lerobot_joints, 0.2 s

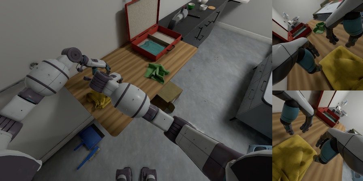R joints 38 3 -58 102 -12 -106 79, 569 146 85, 4 5 -100, 90 -44 1, 37, tips 21 29 153, 30 87 155, 6 87 155. L joints 40 44 -35 92 75 -66 -34, 666 239 87, -5 -5 -100, -54 84 -1, 37, tips 21 -29 153, 30 -87 155, 6 -87 154. Torso joints 559. Base. Head 0 56. Camera 112 0 727, 56 0 -83, 0 -100 0
{"right_j1.pos": 37.6, "right_j2.pos": 3.0, "right_j3.pos": -57.8, "right_j4.pos": 101.9, "right_j5.pos": -12.1, "right_j6.pos": -106.4, "right_j7.pos": 79.0, "right_grip.pos": 31, "right_thumb_x.pos": 21.2, "right_thumb_y.pos": 29.3, "right_thumb_z.pos": 153.1, "right_index_x.pos": 30.1, "right_index_y.pos": 86.8, "right_index_z.pos": 154.5, "right_middle_x.pos": 6.0, "right_middle_y.pos": 86.8, "right_middle_z.pos": 154.6, "left_j1.pos": 40.4, "left_j2.pos": 44.0, "left_j3.pos": -35.3, "left_j4.pos": 92.1, "left_j5.pos": 75.4, "left_j6.pos": -65.6, "left_j7.pos": -33.5, "left_grip.pos": 31, "left_thumb_x.pos": 21.4, "left_thumb_y.pos": -29.4, "left_thumb_z.pos": 152.8, "left_index_x.pos": 29.8, "left_index_y.pos": -86.8, "left_index_z.pos": 154.7, "left_middle_x.pos": 6.0, "left_middle_y.pos": -86.9, "left_middle_z.pos": 154.1, "t1.pos": 559.1, "forward.pos": 0.0, "left.pos": 0.0, "turn_left.pos": 0.0, "pan.pos": 0.1, "tilt.pos": 56.1}

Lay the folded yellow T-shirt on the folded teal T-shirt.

{"right_j1.pos": 37.0, "right_j2.pos": 3.3, "right_j3.pos": -56.9, "right_j4.pos": 100.8, "right_j5.pos": -11.4, "right_j6.pos": -104.9, "right_j7.pos": 79.3, "right_grip.pos": 31, "right_thumb_x.pos": 20.9, "right_thumb_y.pos": 29.4, "right_thumb_z.pos": 153.1, "right_index_x.pos": 30.1, "right_index_y.pos": 86.7, "right_index_z.pos": 154.6, "right_middle_x.pos": 5.9, "right_middle_y.pos": 87.2, "right_middle_z.pos": 154.7, "left_j1.pos": 41.2, "left_j2.pos": 42.7, "left_j3.pos": -36.2, "left_j4.pos": 90.3, "left_j5.pos": 74.3, "left_j6.pos": -65.9, "left_j7.pos": -33.6, "left_grip.pos": 31, "left_thumb_x.pos": 21.6, "left_thumb_y.pos": -29.1, "left_thumb_z.pos": 152.8, "left_index_x.pos": 29.8, "left_index_y.pos": -87.2, "left_index_z.pos": 154.8, "left_middle_x.pos": 5.9, "left_middle_y.pos": -87.0, "left_middle_z.pos": 154.0, "t1.pos": 559.1, "forward.pos": -0.1, "left.pos": 0.1, "turn_left.pos": 0.0, "pan.pos": 0.1, "tilt.pos": 56.1}
